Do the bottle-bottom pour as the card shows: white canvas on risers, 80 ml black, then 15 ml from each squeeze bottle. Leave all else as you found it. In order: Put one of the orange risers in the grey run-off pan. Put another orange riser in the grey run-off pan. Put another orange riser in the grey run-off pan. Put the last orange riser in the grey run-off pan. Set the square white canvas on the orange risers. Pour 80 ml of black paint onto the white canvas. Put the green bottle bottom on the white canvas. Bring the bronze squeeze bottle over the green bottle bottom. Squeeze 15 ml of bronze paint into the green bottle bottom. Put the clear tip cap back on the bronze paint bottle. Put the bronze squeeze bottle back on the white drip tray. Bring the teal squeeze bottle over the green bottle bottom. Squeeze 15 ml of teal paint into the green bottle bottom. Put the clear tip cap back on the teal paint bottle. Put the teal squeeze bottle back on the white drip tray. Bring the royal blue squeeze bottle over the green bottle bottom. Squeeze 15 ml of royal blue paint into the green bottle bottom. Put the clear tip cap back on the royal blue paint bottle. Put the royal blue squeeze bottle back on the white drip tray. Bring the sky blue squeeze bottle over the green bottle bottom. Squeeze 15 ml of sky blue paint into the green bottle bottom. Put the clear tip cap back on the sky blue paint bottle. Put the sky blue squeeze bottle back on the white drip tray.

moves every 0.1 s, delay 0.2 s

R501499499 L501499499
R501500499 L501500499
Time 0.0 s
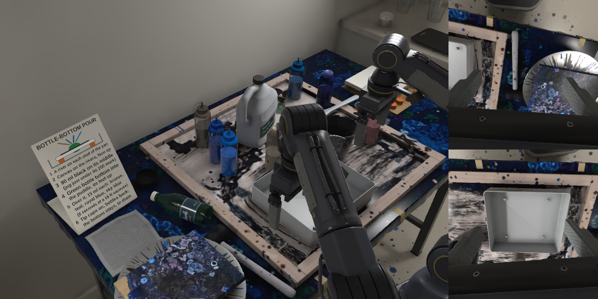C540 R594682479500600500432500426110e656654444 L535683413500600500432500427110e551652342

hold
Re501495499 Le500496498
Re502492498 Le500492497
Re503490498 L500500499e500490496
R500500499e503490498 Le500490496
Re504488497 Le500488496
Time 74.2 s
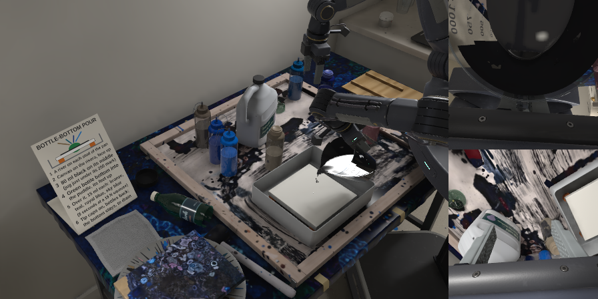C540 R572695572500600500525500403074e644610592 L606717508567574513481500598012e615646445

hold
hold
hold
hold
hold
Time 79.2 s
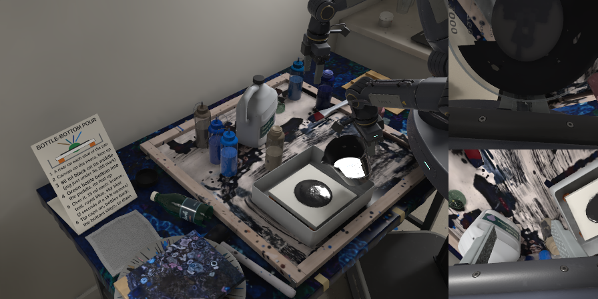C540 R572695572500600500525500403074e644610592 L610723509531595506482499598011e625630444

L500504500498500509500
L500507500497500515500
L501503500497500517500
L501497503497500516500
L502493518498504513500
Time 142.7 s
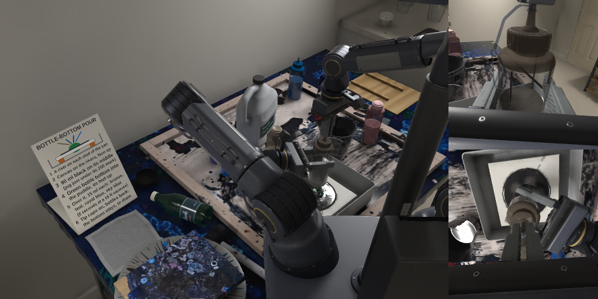C540 R572701502500600500423500436006e629609459 L579723503598509519519500402054e476656476

R501498499500500500540
R501498499500500500540
R500499499500500500532
hold
hold
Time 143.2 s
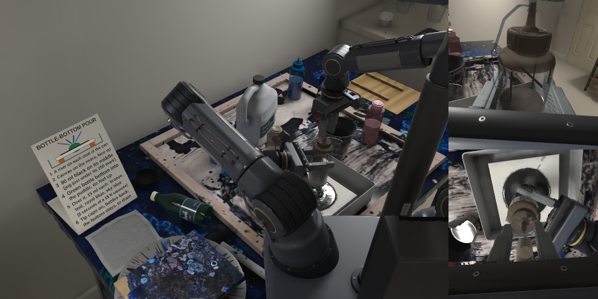C540 R572700502500600500423500437051e629609459 L578723503598509519519500402054e476657476

hold
R501503498
R501510499
R501515499
R501517499
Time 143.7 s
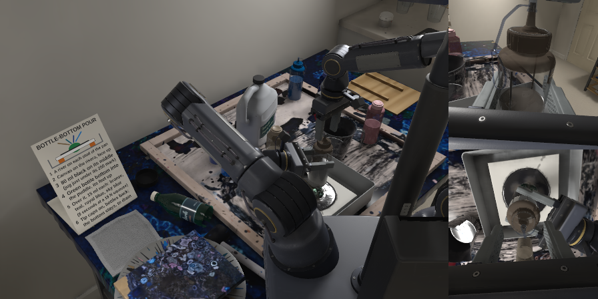C540 R572702502500600500423500437054e629610460 L578723503598509519519500402054e476657476

R501513498 L501499499
R502505499
hold
hold
R501499499500500500494
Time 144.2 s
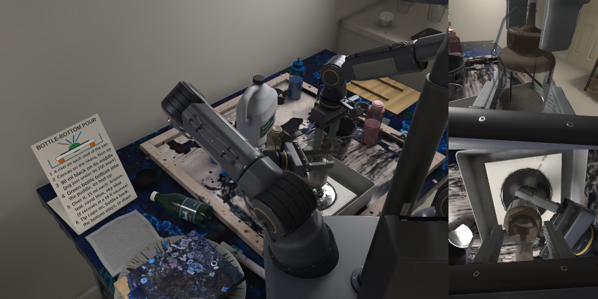C540 R572708502500600500423500437054e628611462 L578723503598509519519500402054e476657476

hold
hold
hold
hold
R501500499501500501494
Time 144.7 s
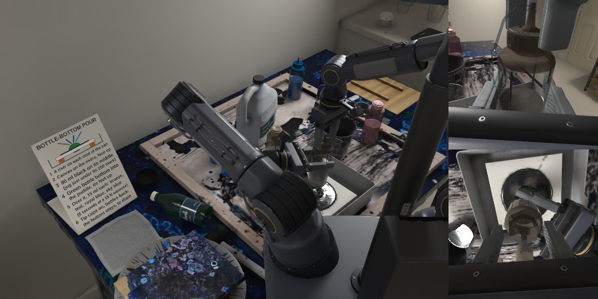C540 R572708502501600500423500437048e628611462 L578723503598509519519500402054e476657476

hold
R501499498500500500494
hold
R501499499500500500494
hold
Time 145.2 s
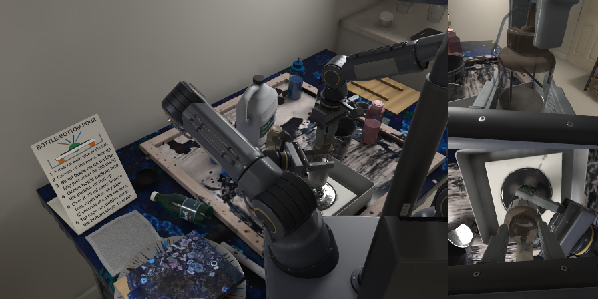C540 R572708502500600500423500437039e628611461 L578723503598509519519500402054e476657476

R501499499
hold
hold
L501499499500500500518
hold
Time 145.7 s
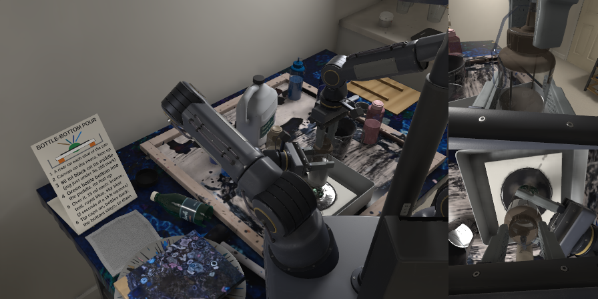C540 R572708502500600500423500437039e628611462 L578723503598509519519500402054e476657476

hold
hold
hold
hold
hold
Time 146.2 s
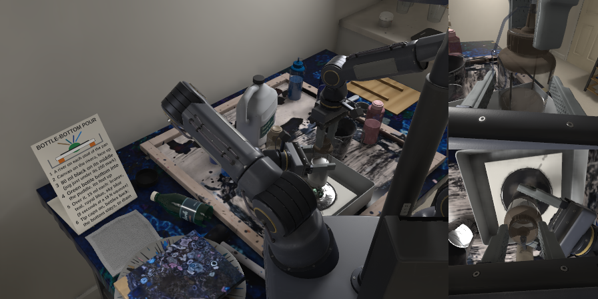C540 R572708502500600500423500437039e628611462 L579723503598509519519500402072e476656476

L501500499
L501500499500500500494
hold
hold
hold
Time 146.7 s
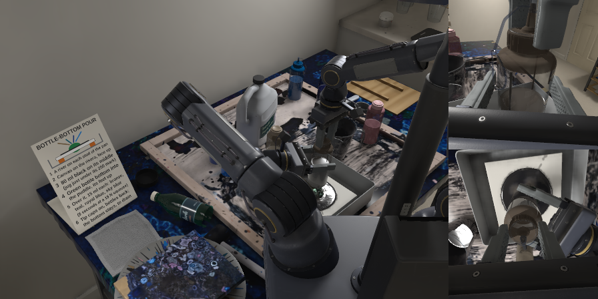C540 R572708502500600500423500437039e628611462 L579723503598509519519500402072e476657476

L501499499500500500494
hold
L501499499500500500494
hold
L500500499500500501494
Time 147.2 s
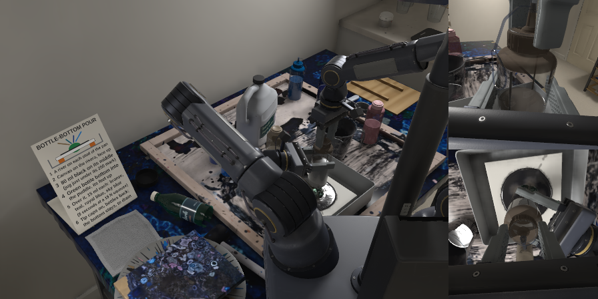C540 R572708502500600500423500437039e628611462 L579723503598508519519500402056e476657476

hold
L501499499500500500500
hold
L501499499500500500494
hold
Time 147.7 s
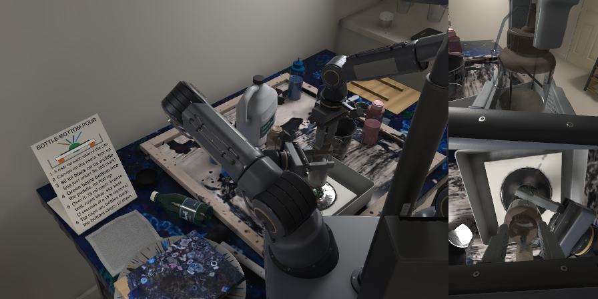C540 R572708502500600500423500437039e628611462 L579723503598509519519500402054e476656476

hold
R501499499500500500515
hold
hold
hold
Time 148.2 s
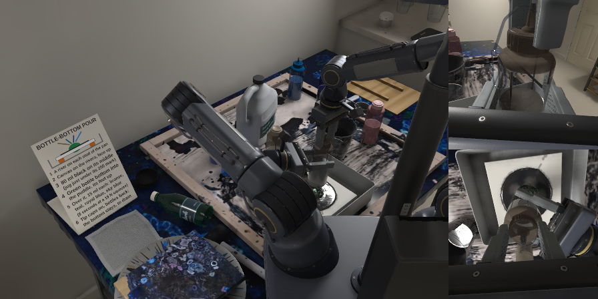C540 R572708502500600500423500437039e628611462 L579723503598509519519500402054e476656476

hold
hold
R501494499
R501485499
R501478498
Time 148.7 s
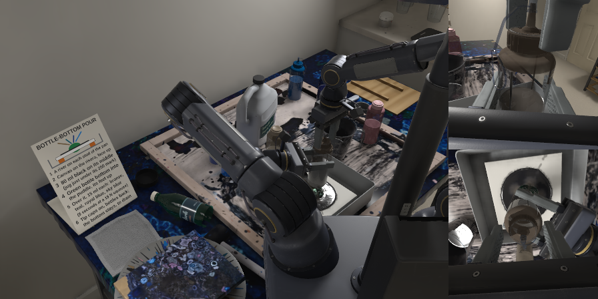C540 R572707502500600500423500437054e628611461 L578723503598509519519500402054e476656476

R501477498
R501473499
R501465499
R506459496 L501487499
R514458492 L501465499
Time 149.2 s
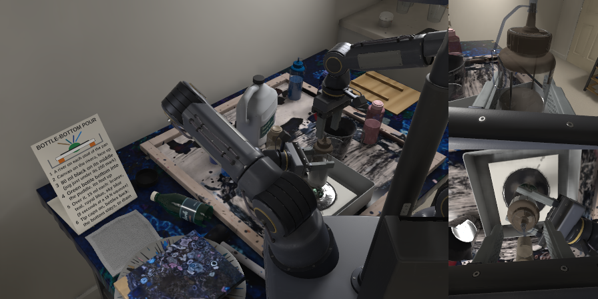C540 R572695502500600500423500437054e631608457 L579723503598509519519500402054e476656476

R521458489 L501450499
R526458486 L502444499
R527460486 L501445500
R527461486 L498446501
R521470489 L489454508501497499500
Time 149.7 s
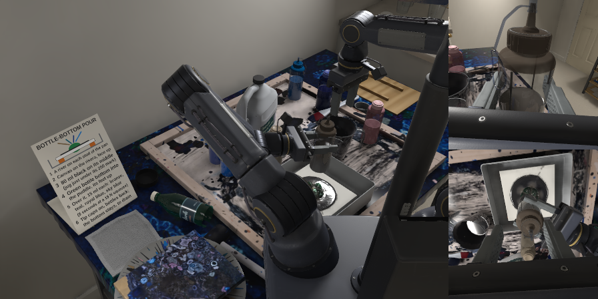C540 R581672497500600500423500437054e642603444 L579702503598510519519500402054e480633464

R510486494 L475469520501494499500
L464484530500492499500
R499500500 L457493535500491500500
L458498534500491500500
L458499534500490500500
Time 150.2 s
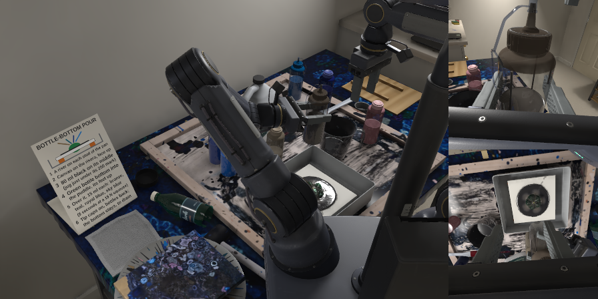C540 R588663494500600500423500437054e645602440 L567685513596509528528500404054e482622451

L458499534500490500500
L456499535501490500500
L458499534501491500500
L457499534500490500500
L457499534500490500500
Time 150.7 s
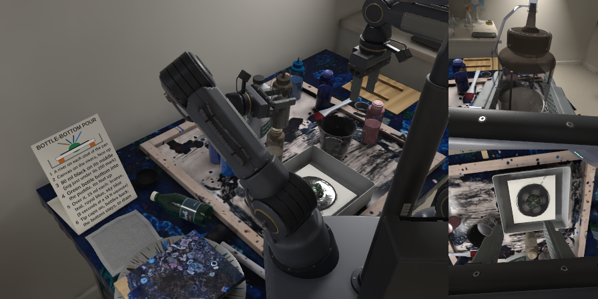C540 R588662494500600500423500437054e645602440 L541685534589509545546500411054e479626452

L458499534500490500500
L458499534500490500500
L458498534500490500500
L457498534500490500500
L457498534501491500500
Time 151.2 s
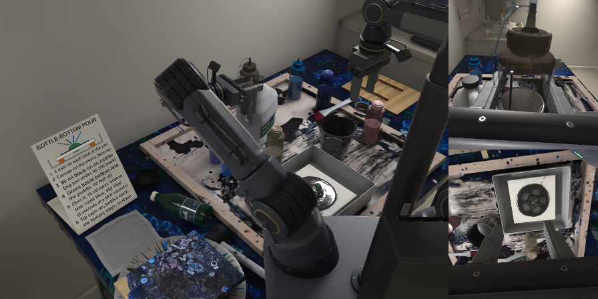C540 R588662494500600500423500437054e645602440 L520685552580509559559500419054e476632456

L457498534501490500500
L458498533500490500500
L460501531500491500500
L463508530500491500500
L472518523500493500500
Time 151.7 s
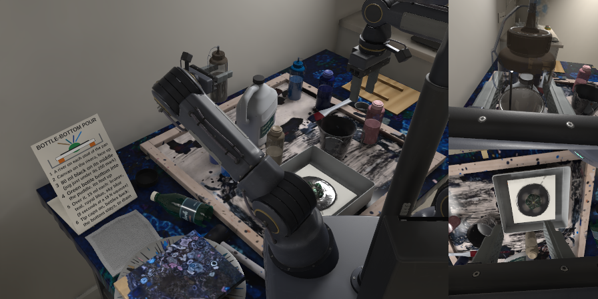C540 R588662494500600500423500437054e645602440 L496685571569509572572500431054e473642463

L485528512500496500500
L495535504
L500536500
L501536499
L501536498
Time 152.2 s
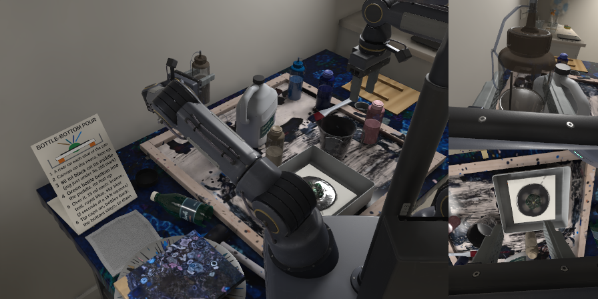C540 R588662494500600500423500437054e645602440 L485701579563509577578500437054e471656470

L501536498
L502535499
L502536499
L501536499
L501537499
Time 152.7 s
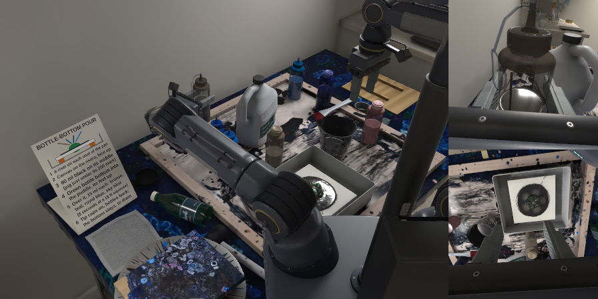C540 R588662494500600500423500437054e645602440 L485722579563509577577500437054e469671473

L501536499
L501533498
L501529498
L501521499
L501513499
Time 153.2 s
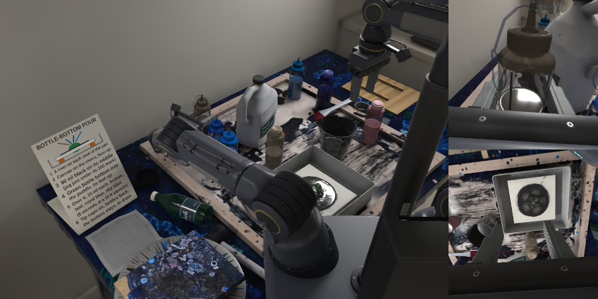C540 R588662494500600500423500437054e645602440 L485740579563509577578500437054e471687476

L501505499
hold
hold
hold
hold
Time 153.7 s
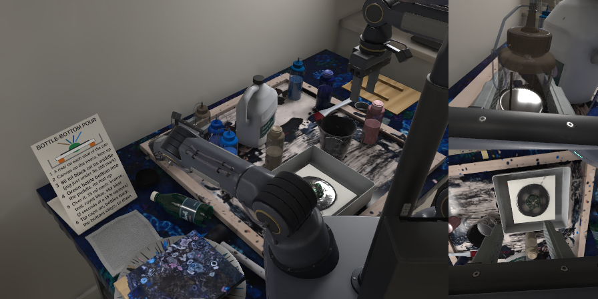C540 R588662494500600500423500437054e645602440 L485744579563508577578500437054e472691477

L501504499500500501524
hold
hold
hold
hold
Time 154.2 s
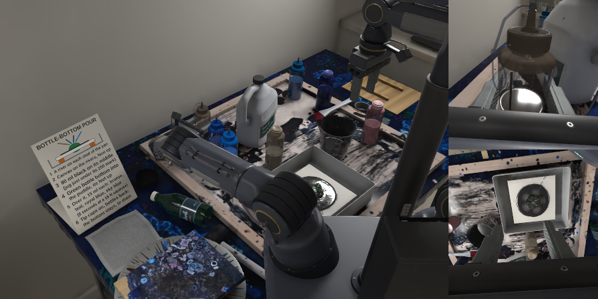C540 R588663494500600500423500437054e645602440 L485745579563509577578500437066e472691477

hold
L498497494
L492497487
L486495481
L485492479
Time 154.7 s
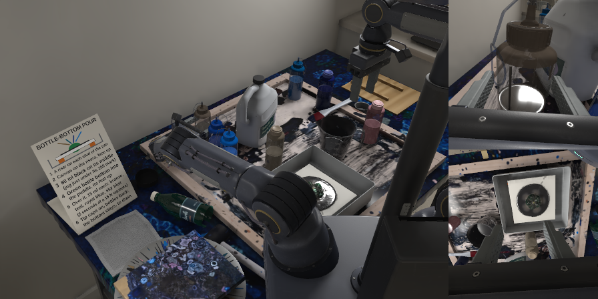C540 R588662494500600500423500437054e645602440 L483745577563509577578500437078e471690475

L486485480
L488475482
L489468484500500500500
L490465485
L493472489
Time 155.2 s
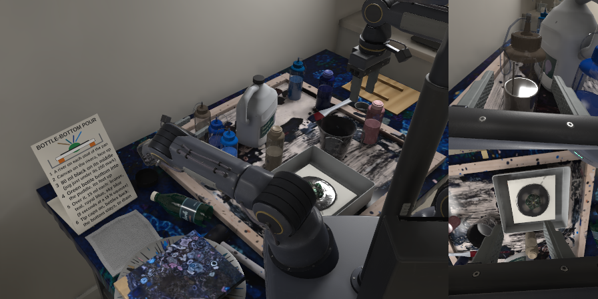C540 R588662494500600500423500437054e645602440 L475735567563509578578500437078e464678468

L497486495
hold
L501499499
hold
hold
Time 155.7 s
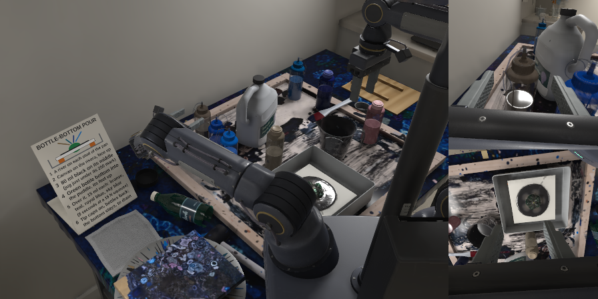C540 R588662494500600500423500437054e645602440 L473728565563509577578500437078e463672465

R513507500497506503500 L503493493501505506495
R525514503494513506503 L506487486501511512500
R531517504492516507500 L508484483501513514494
R529517504493515507500 L508485484501513514500
R528517504493515507500 L506486484501513514500
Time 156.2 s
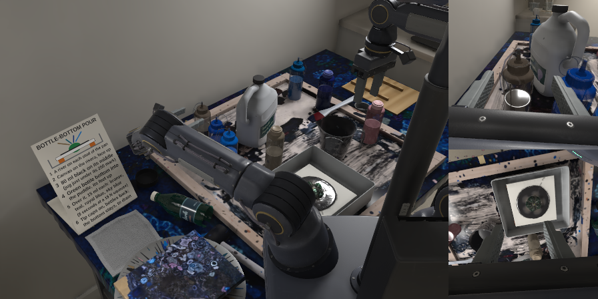C540 R594667495494600495416492447055e650602438 L474725561569516571571509430078e464666465

R529517504493516507500 L506485483501513514494
R529517504493516507500 L506485483501513514500
R528516504493515507500 L506486484501513514494
R529516505492516507503 L505485483501513514500
R528516504492515507500 L506485483501513514494
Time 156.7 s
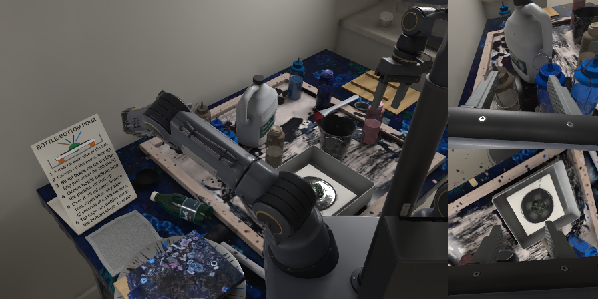C540 R611677498476596484406473478057e655603437 L478717552578536552544528415060e467654465

R528517504493515507500 L505486483502513514500
R528516505493515506505 L505486484501513514494
R528516506493516506500 L505486483501513514500
R528516506493516507500 L508485484501513514494
R529516505493516507500 L511485483501513514500
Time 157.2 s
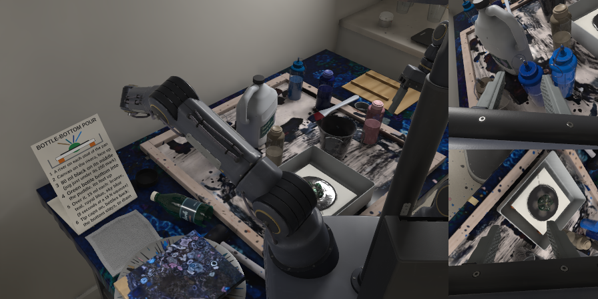C540 R624685501461590480408462507062e659605440 L480711544577553536518537409048e473643463

R528516505493515507500 L516486484501513514496
R528516506493515507500 L520485483501513514500
R528516506493515507503 L524485483501512514500
R528516506493516507500 L528485483501513514500
R528516506493515506504 L532486484501513514500
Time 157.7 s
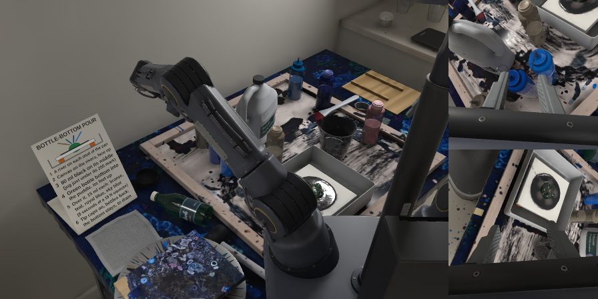C540 R640695505442580483422452541062e664610447 L489703535565573519482539410038e482627459

R528516507492515506500 L535485484501513514500
R528516507492515507500 L536485484501513514497
R528516506493515507500 L535485484501512514500
R529516506493516507503 L536485484501513514500
R528515507493516507500 L536484484501513514497
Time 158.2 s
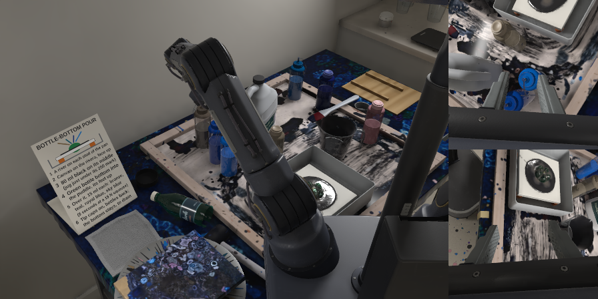C540 R654703509430571490442452565066e671618455 L505696527549587508455533417038e494614451

R528516508493516506500 L536484485501513514500
R528516507493515506500 L535485485501512514500
R528516507493515507500 L535485485501512514500
R528516508493516507500 L535484485501513513500
R528515508493516507503 L534484485500513513500
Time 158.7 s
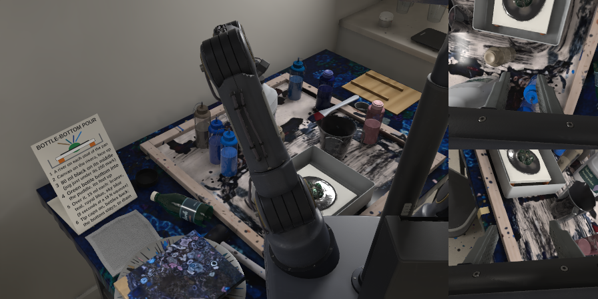C540 R671713513420559504473457586069e681629462 L527687518522598501427517434035e503607443

R528515508493516507500 L534484485500513514500
R528515507493515506504 L532486486501511513500
R528516507493515506500 L519491491501507508500
R528516508493515507505 L506496496
R528516508493516507500
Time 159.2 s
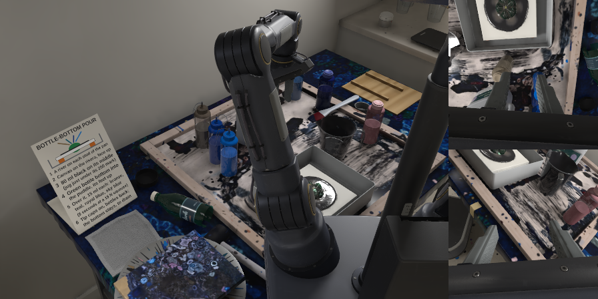C540 R687722518416551521505468595073e690643465 L543680512499600500413500451035e509605443

R528516508493516506500
R528515508493515506500
R529516508493515507500
R529516508493516507500
R529516508493516506503
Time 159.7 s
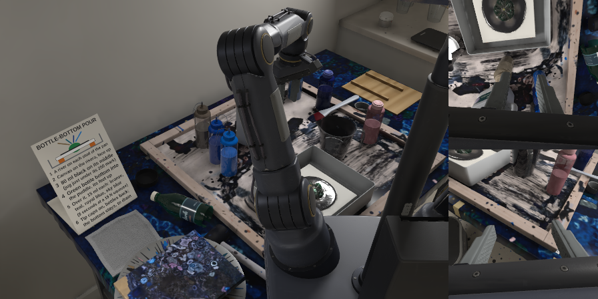C540 R702730522418544537532483593075e698659464 L543680512500600500413500451035e509605443

R529516508493516506500
R527515507493515506500
R517509504496509504500
hold
hold
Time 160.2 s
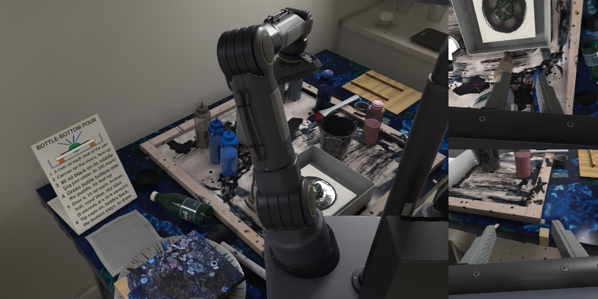C540 R717739527425541553558500582078e704674461 L543680512500600500413500451035e509605443

hold
hold
hold
hold
hold
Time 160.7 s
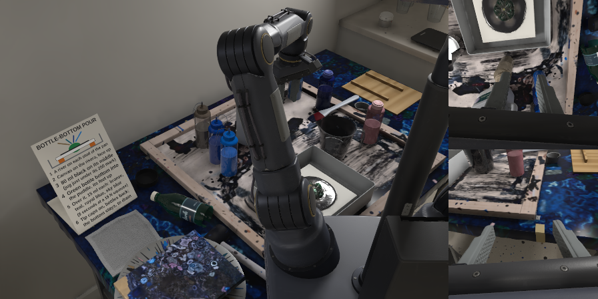C540 R718739527426541553559500581078e704674461 L543680512500600500413500451035e509605443

R498498499 L497500499
R497498499
L498500499
hold
hold
